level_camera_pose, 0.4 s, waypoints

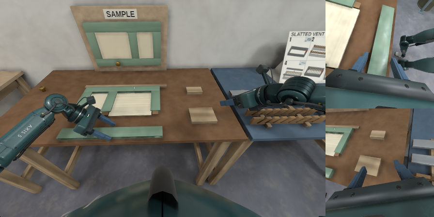R 282 358 411, -31 70 64, 90 1 43, 79. L -223 461 333, 67 74 1, 3 -1 -100, 64. Base. Head 0 45. Camera 489, 0 70 71, 100 0 0
R571590353469570564590501543079 L444615333567574501503499400064 B500500500 E500500

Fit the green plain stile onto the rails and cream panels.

L444615333567574501503499400039
